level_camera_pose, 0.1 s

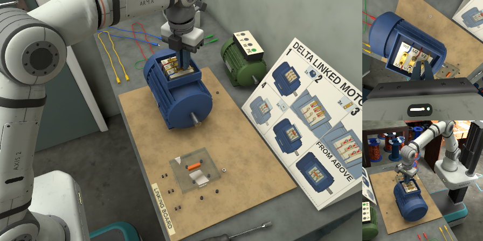R -17 513 624, 0 100 0, 83 0 -55, 9. Base. Camera 754, -4 78 62, 100 5 0
R496628406500600500583500445009 B500500500

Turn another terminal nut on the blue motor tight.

R496628406500600501546501411000
